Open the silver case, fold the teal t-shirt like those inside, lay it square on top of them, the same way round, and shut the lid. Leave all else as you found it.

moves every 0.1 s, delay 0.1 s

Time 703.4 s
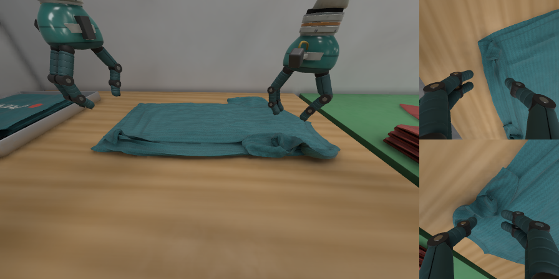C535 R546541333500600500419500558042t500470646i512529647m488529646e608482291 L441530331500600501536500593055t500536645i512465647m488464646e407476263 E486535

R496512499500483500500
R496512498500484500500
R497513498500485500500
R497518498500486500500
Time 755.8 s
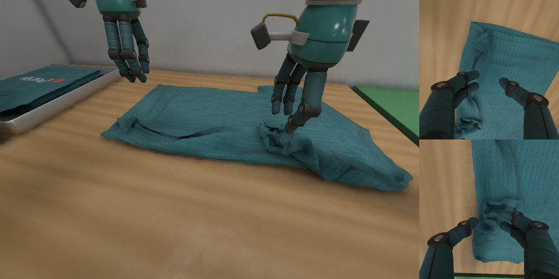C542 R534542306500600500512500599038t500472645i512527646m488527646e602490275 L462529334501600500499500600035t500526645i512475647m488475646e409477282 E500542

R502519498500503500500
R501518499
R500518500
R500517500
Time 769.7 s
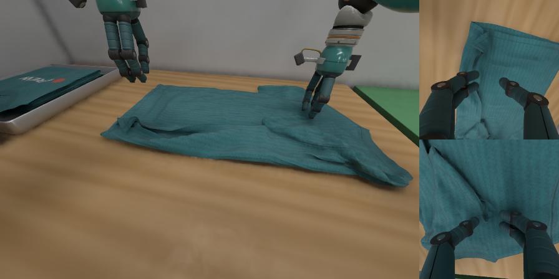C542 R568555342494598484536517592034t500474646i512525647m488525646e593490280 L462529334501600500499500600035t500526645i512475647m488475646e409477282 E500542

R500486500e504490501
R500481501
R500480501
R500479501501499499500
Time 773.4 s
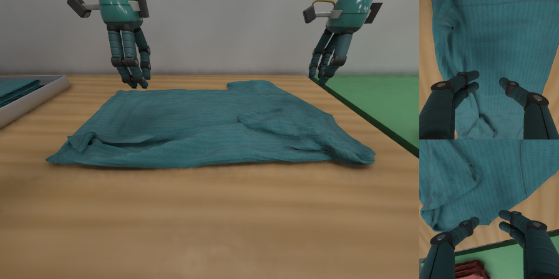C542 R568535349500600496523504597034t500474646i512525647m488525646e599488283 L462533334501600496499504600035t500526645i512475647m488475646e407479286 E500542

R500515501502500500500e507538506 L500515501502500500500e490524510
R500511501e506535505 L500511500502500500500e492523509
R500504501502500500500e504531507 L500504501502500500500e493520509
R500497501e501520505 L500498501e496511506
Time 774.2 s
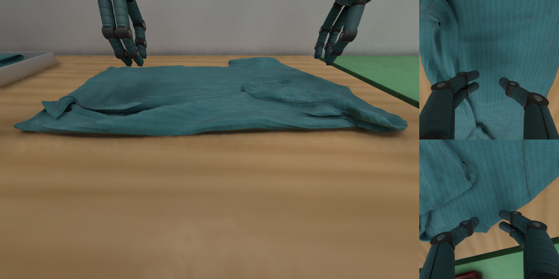C542 R568525351500600500523500597034t500474646i512525647m488525646e601489288 L462523336501600500499500600035t500526645i512475647m488475646e402474292 E500542

R498501503500503500500t500498500i500502500m500502500 L497501504500503500500t500502500i500498500m500498500
R497500505501506501500e499495503 L493500507500507501500
R496499507501507501500e499493503 L490500509500509502500
R497499508501508501500e499493503 L490500510501509502500
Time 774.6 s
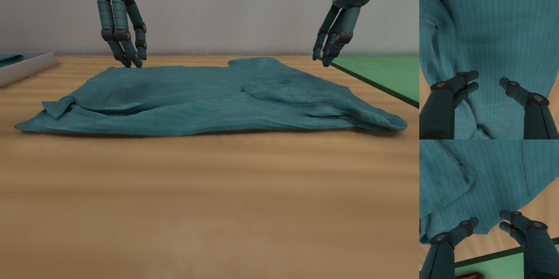C542 R567524353499600501530500595037t500472646i512527647m488527646e600487289 L460522339499600500508500600038t500528645i512473647m488473647e402473292 E500542

R496499509501509502500e499492504 L489501512501510501500
R497499509501510502500e499491504 L488500513501511501500
R496499509501511502500e497494503 L487500513501512502500
R495499509502511502500 L487500513501513502500
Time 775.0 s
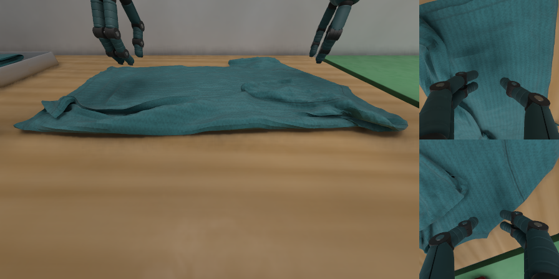C542 R565524357497600502544499590038t500472646i512527647m488527646e599484291 L455522344497600502524499597038t500528645i512473647m488473647e402472292 E500542

R495500510502511502500 L486500514501514502500
R496500511501512502500 L486500515501514502500
R495500511501513502500 L486500515501515503500
R495500511502513502500 L486500515501515503500
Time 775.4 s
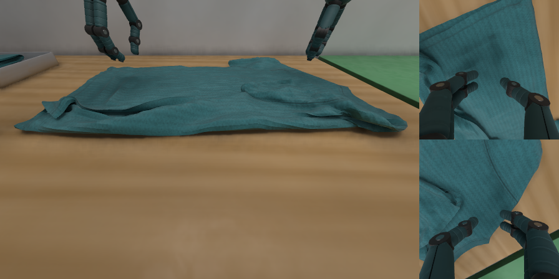C542 R563524361494600505559500581038t500472646i512527647m488527646e596484293 L448522350495600504544499590038t500528645i512473647m488473647e402470292 E500542

R496500511502513502500 L486500516501515502500
R495500511502513502500 L486500516501516502500
R496500511502514502500 L486500515502516503500
R496500511502514502500 L486500515502516503500
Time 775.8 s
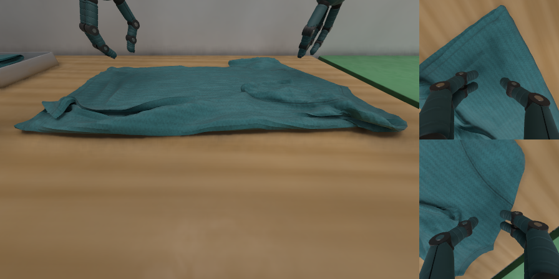C542 R561523366493599508572500569038t500472646i512527647m488527646e593484294 L443522356493600506561499579038t500528645i512473647m488473647e403469292 E500542

R496501511502514502500 L487500515501516502500
R496501511503514501500 L487500516501517502500
R497502510504513500500 L487501515502516503500
R497503510504513500500 L488502514503516503500
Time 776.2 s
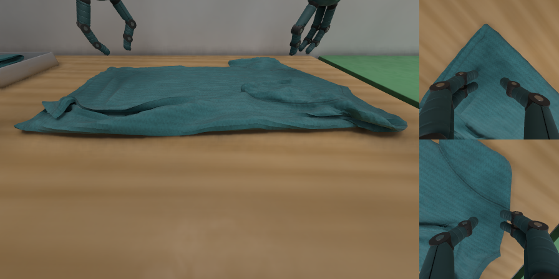C542 R559524371493599514586499551038t500472646i512527647m488527646e590484295 L437522364491599511580500560038t500528645i512473647m488473647e403468293 E500542

R497504509504513500500 L489503514503515503500
R497504509504513500500 L489504514503515502500
R498506508503512500500 L490505513503515502500
R497506508503512500500 L490507512503514503500
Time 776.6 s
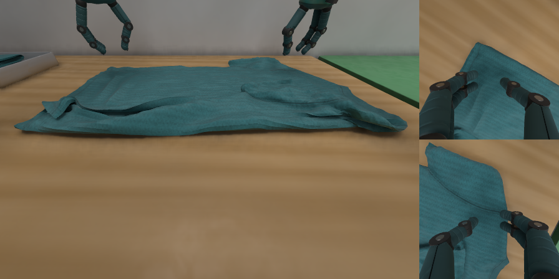C542 R558525375496598520594497533038t500472646i512527647m488527646e588486296 L432524370491598517592501540038t500528645i512473647m488473647e403468293 E500542

R497506508504512499500 L491508511504513503500
R498506508504511499500 L492508511503513502500
R498506507503510500500 L491508510503512502500
R498506506503510500500 L492509509503512502500
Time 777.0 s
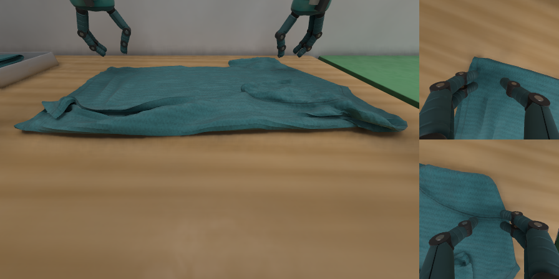C542 R557528379500597525599496517038t500472646i512527647m488527646e585487296 L428527375492597523598503522038t500528645i512473647m488473647e403470292 E500542

R499506506503509500500 L493508508503511502500
R499506505502508500500 L494507508502509501500
R499505505502508500500 L495506507502508501500
R498504504502506500500 L496506506502507501500
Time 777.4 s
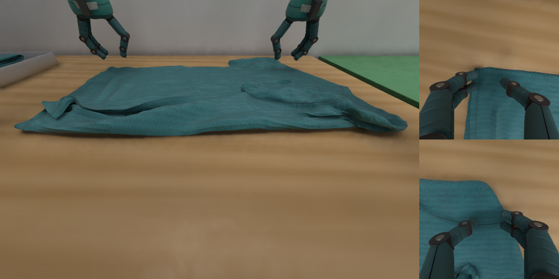C542 R557530381503596528600496503038t500472646i512527647m488527646e583489297 L426530378493596528600505508038t500528645i512473647m488473647e402471292 E500542

R500502502501504500500 L497503504501505501500
hold
R500500500 L501500500
hold
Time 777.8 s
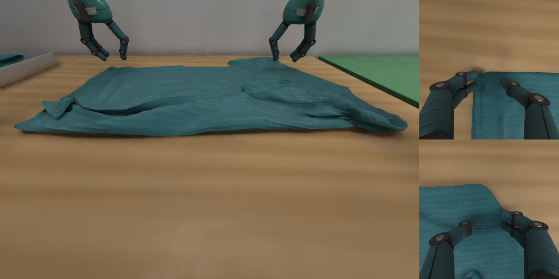C542 R557531382504596529600496500038t500472646i512527647m488527646e582489297 L425531379494595529600505503038t500528645i512473647m488473647e402472292 E500542

hold
hold
R500503500 L501503500
R500506500 L502505500
R500507500 L503507500
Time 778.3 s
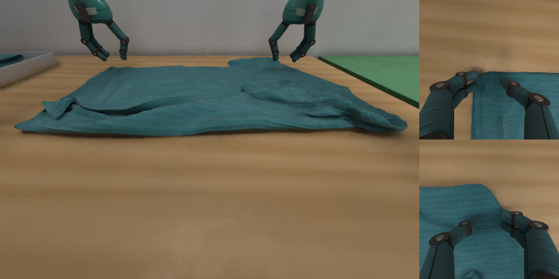C542 R556532382504596529600496500038t500472646i512527647m488527646e582489297 L425532379494595529600505503038t500528645i512473647m488473647e403472292 E500542

R500506500 L503507500
R500507500 L503507500
R499507499 L502506500
R499507499e502500499 L502506500
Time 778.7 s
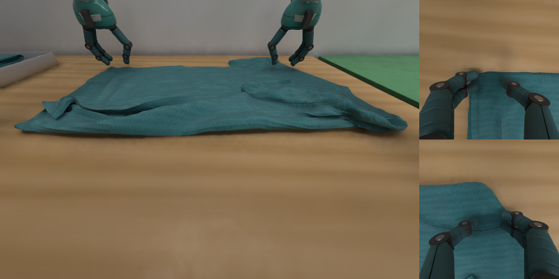C542 R556535381504596529600496500038t500472646i512527647m488527646e582491296 L426535379494596529600505503038t500528645i512473647m488473647e403474292 E500542

R499506500 L502506500
L501504500
R500502500
hold
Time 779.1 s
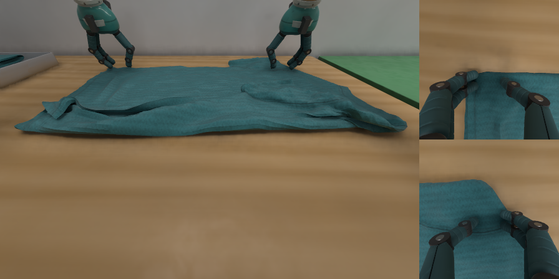C542 R556537381504596529600496500038t500472646i512527647m488527646e582491296 L427537379494595529600505503038t500528645i512473647m488473647e404474292 E500542

hold
hold
R500501500 L500502500
R500503500 L500503500
R500504500 L500504500
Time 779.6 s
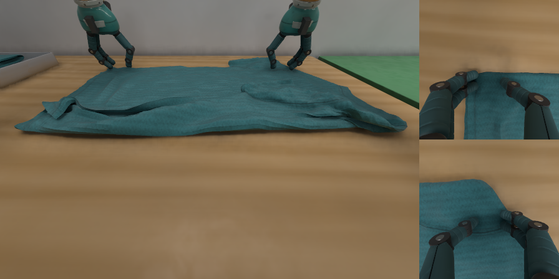C542 R556537381504596529600496500038t500472646i512527647m488527646e582491296 L427537379494595529600505503038t500528645i512473647m488473647e404475292 E500542

R500504500 L500503500
R500504499 L500503500
R500505499 L500503500
Rt500499500 L500504500
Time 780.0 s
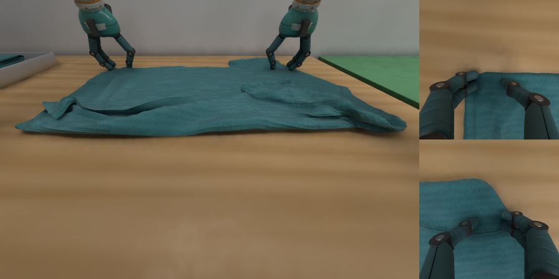C542 R556538382504595530600496500038t500472646i512527647m488527646e582491296 L427538379494595529600505503038t500528645i512473647m488473646e404475292 E500542

L500504500
L500504500
Rt500499500m500499501 Lm500501500
hold
L500504500m500501501
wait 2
Rt500505500i500495500m500495500 L501504500t500495500i500505500m500505500
R498504500 L502504500
Rt500505500i500495500 L503504500i500505500
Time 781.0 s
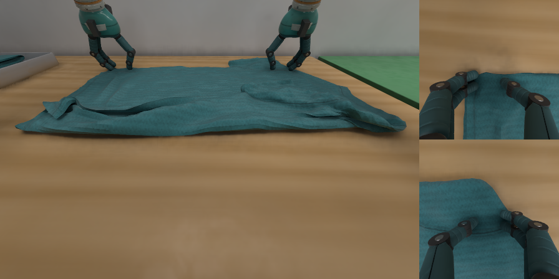C542 R556538382504595529600495500033t500475645i512524647m488525646e582491296 L427538379494595529600506503033t500525645i512476647m488474647e404475293 E500542

R497504500t500505500i500495500m500495500 L503503500t500495500i500505500m500505500
R497504500t500505500i500495500m500495500 L503503500t500495500i500505500m500505500
R497504500t500505500i500495500 L503504500t500495500i500505500
R497504500t500505500i500495500m500495500 L503504500t500495500i500505500m500505500
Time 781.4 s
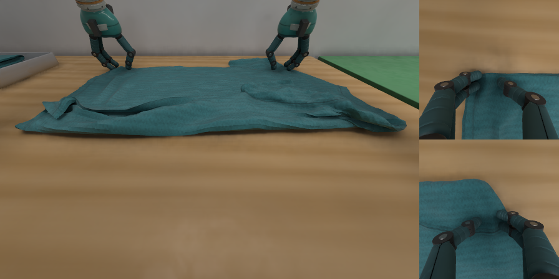C542 R555538382505595529600495500023t500480645i512518647m488522646e581491296 L428538379493595529600506503024t500520645i512482647m488477646e405475293 E500542

R497504500500500500500t500505500i500495500 L503504500t500495500i500505500
Rt500505500i500495500m500496500 L503504501t500495500i500505500m500504500
R498505500t500505500i500495500m500496501 L503504501t500495500i500505500m500504500
R498505500t500505500i500494500 L503504500t500495500i500505500
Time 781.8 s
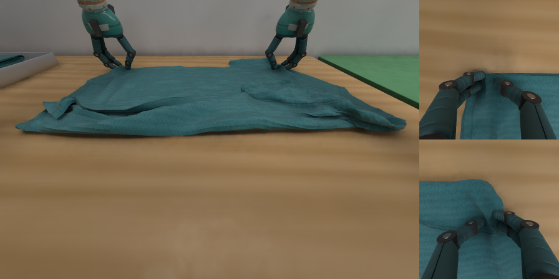C542 R554538382505595530600495500014t500485646i512513647m488519646e581491296 L429538380493595529600506503014t500514645i512487647m488480646e405475293 E500542

R497504500t500505500i500494500m500501501 L503504500t500495500i500505500m500504501
R497505500t500505500i500494500m500501500 L503504500t500495500i500506500
R497505500t500506500i500494500 L503504500t500495500i500506500m500504501
Rt500506500i500494500 L504504500t500495500i500506500m500505500
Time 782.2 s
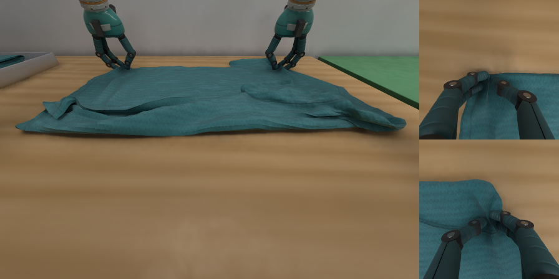C542 R553538381505595530600495500007t500490646i512507647m488521647e580491297 L430538380493595529600506503005t500509645i512492647m488482647e406475293 E500542

R497505500t500506499i500494499 Lt500495500i500506500m500501500
Rt500507499i500494499m500500501 L503505500t500494500i500506499m500499500
R499504500t500508496i500492496m500495499 Lt500497499i500503499m500501500
Rt500519489i500482491m500486495 L501504500t500486493i500513494m500511497
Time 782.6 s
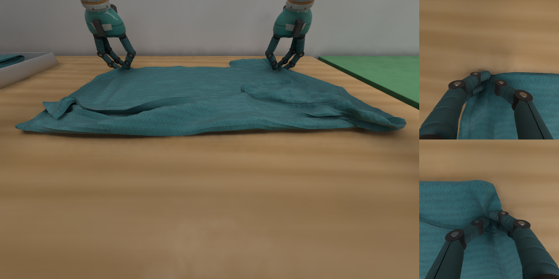C542 R552538381505595530600495500003t500493647i512507649m488521647e580491297 L431538380493595529600506503001t500506647i512494649m488482646e406475294 E500542

Rt500529481i500473485m500477491 L501504500t500476485i500522488m500521493
Rt500531479i500471483m500478491 Lt500469478i500528483m500525489
R500503500t500529480m500486494 Lt500471480
R501504500m500489495 Li500527484m500519491
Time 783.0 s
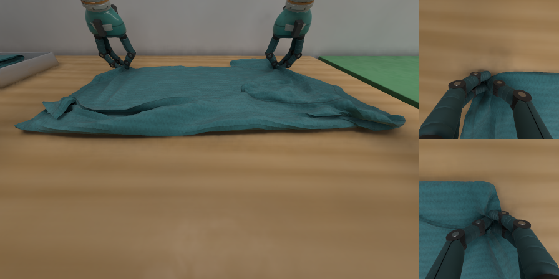C542 R552538381504595530600495500000t500496645i512507648m488508642e580492296 L431539379494595529600506503000t500503645i512495647m488490644e406476293 E500542

hold
R501504500 L501504500
R501505500
hold
L501505500
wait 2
R501501500501500500500 L500501499501500499500
R501498499502500500500 L500497499503500499500
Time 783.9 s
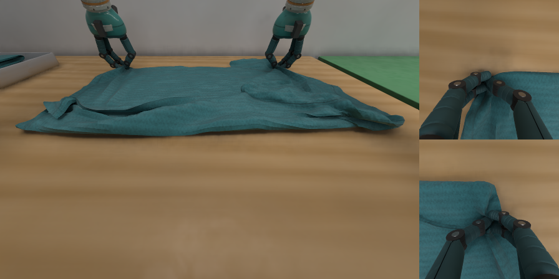C542 R552538381504595530600496500000t500496645i512507648m488508642e580492296 L431538379494595530600505503000t500503645i512496647m488490644e406476293 E500542

R502494498504499500500 L499493499504500499500
R502490498505499501500 L499490498505500498500
R501489497506500501500 L499489497506500498500
R501489497506500501500 L499490496506500498500
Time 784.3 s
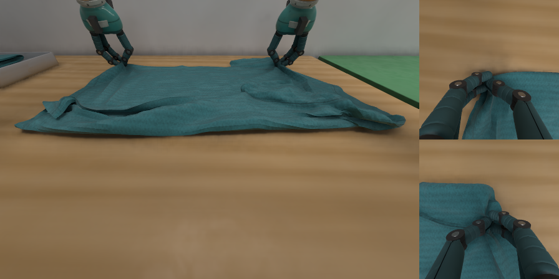C542 R553534380503593537600497501000t500496645i512507648m488508642e585494294 L430535378496593537600503503000t500502644i512497647m488490644e400474290 E500542

R501490496506499501500 L499491496506501498500
R501492496506499501500 L499492496506501499500
R501493496505500501500 L499492495506501499500
R501494495505500502500 L499493495505500499500
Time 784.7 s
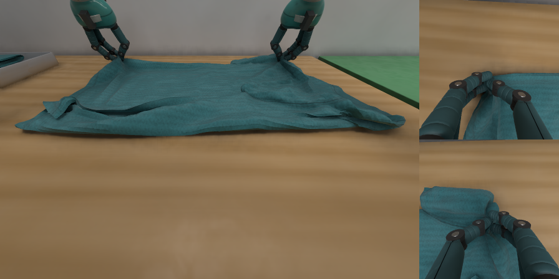C542 R553530378501589546600499501000t500496645i512507648m488508642e590496291 L430530376498589546600501503000t500502644i512497647m488490644e393473286 E500542

R501495496504499501500 L499496495504500499500
R501497496503499501500 L500497496504501499500
hold
R500500499501500500500 L500500499
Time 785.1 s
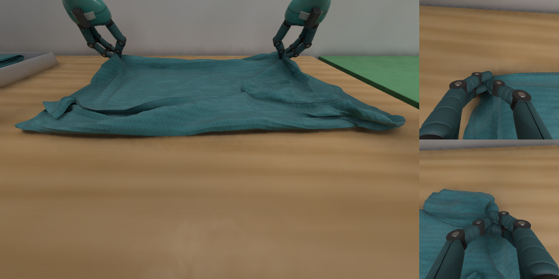C542 R553529377499587549600500502000t500496645i512507648m488508642e594497288 L430529375499587550600500502000t500502644i512497647m488490644e390473283 E500542

Lt500473481
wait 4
L499501500
hold
hold
hold
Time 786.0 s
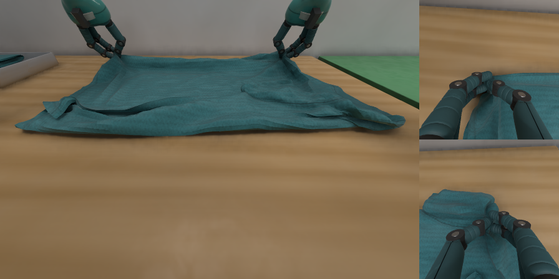C542 R553529377499587549600500502000t500496645i512507648m488508642e594497288 L430529375499587550600500502000t500502644i512497647m488490644e390473283 E500542

B499500500
B490500500
B475500500
B462500500
B457500500
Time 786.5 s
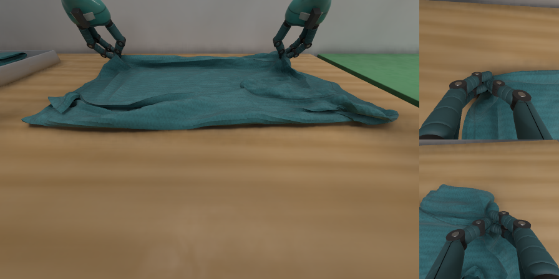C542 R553529377499587549600500502000t500496645i512507648m488508642e594497288 L430530375499587549600500502000t500502644i512497647m488490644e390473283 E500542

B462500500
B476500500
hold
hold
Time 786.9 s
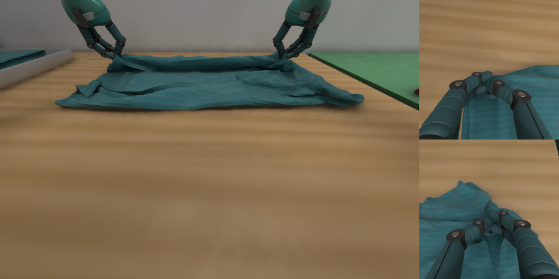C542 R553528377499587550600500502000t500496645i512507648m488508642e594498289 L430529375499587550600500502000t500502644i512497647m488490644e390473284 E500542

hold
hold
hold
hold
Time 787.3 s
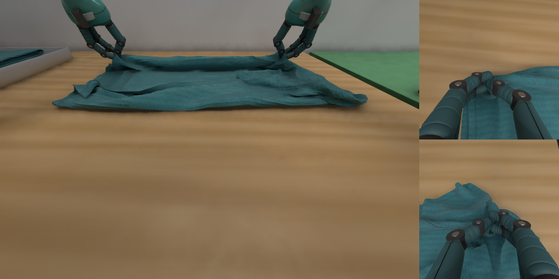C542 R553529377499587549600500502000t500496645i512507648m488508642e594498288 L430529375499587550600500502000t500502644i512497647m488490644e390473283 E500542

hold
hold
hold
hold
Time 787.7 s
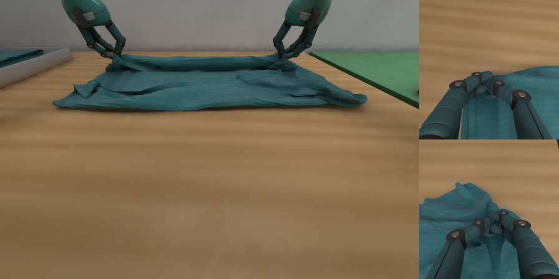C542 R553529377499587549600500502000t500496645i512507648m488508642e594497288 L430529375499587550600500502000t500502644i512497647m488490644e390473283 E500542

hold
R500500499 L500500500499503501500
L500499499498507502500
R501500498501500500500 L500499498497510503500
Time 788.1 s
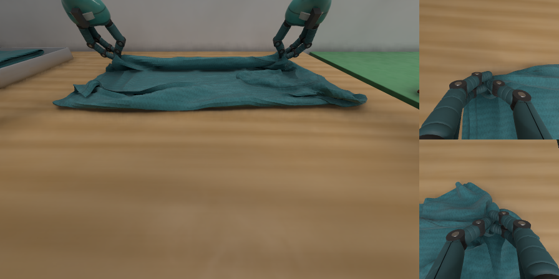C542 R553529377499587549600500502000t500496645i512507648m488508642e594498288 L430529375501588548600501497000t500502644i512497647m488490644e390473283 E500542

R501500498 L499499498496511504500
R500500498 L499499498496512504500
R499500498501500500500 L500499498496513504500
R500501497 L499500497495514505500
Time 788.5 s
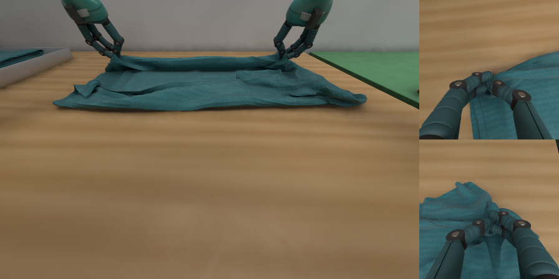C542 R553529376499586551600500502000t500496645i512507648m488508642e595498287 L430529374504590543598506479000t500502644i512498647m488490644e390471284 E500542

R501501497501500500500 L500499496495514505500
R501501497 L500499497495515505500
R500501497501500500500 L500500497495516506500
R500501497 L500500497495516506500
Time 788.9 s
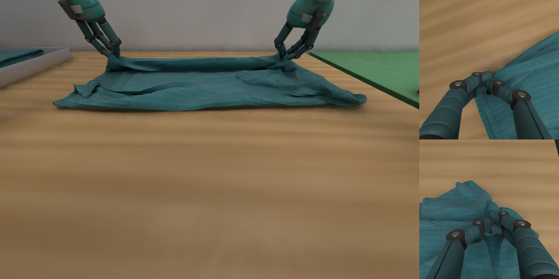C542 R553529375499586552600500502000t500496645i512507648m488508642e596499286 L430529372505593535590511457000t500502644i512498647m488490644e392470285 E500542

R500501497501501500500 L500500496494517506500
R500501497 L499499496495517506500
R500502497501500500500 L499500495496517505500
R501502497 L500501495496518505500
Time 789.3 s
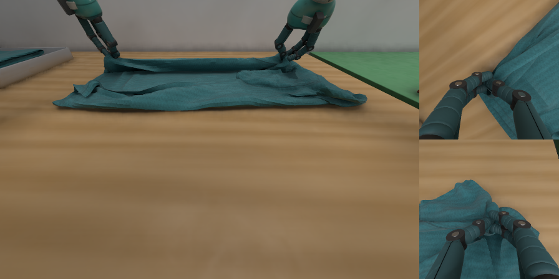C542 R553530373499585553600500502000t500496645i512507648m488508642e597500285 L429529370505596527575514435000t500502644i512498647m488490645e394469287 E500542

R501501497501500500500 L500502495497518505500
R500501498 L499502495498517505500t500476483i500517489
R500502498501500500500 L499503495498517505500i500513492
R500502497 L499503496498516505500
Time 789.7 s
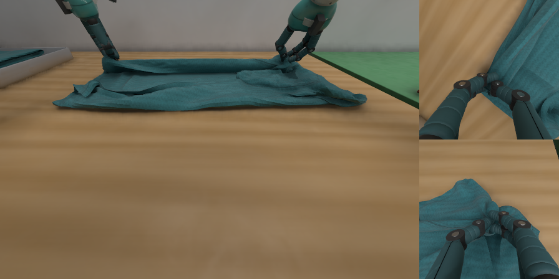C542 R554530372499584554600500502000t500496645i512507648m488508642e598501284 L429530368504597522552516416000t500499643i512508642m488489645e394469287 E500542

R501502497501500500500 L500503495498516505500
R501502498 L500503495498515504500
R501502499501500500500 L499504495498514504500
R501502499 L499504496498513504500
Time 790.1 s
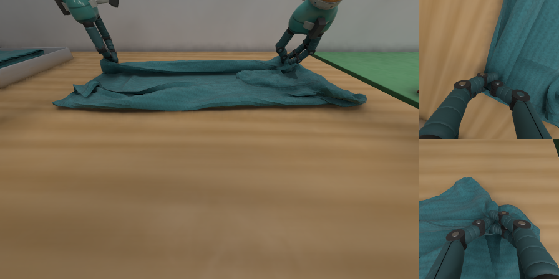C542 R554531371499583555600500502000t500496645i512507648m488508642e599502283 L429531366503598519534517407000t500499643i512508642m488489645e395469287 E500542

R500502498 L500504496498512504500
R500502498 L500503497499510503500
R500502499501500500500 L499502497499508502500
L499501498499505501500
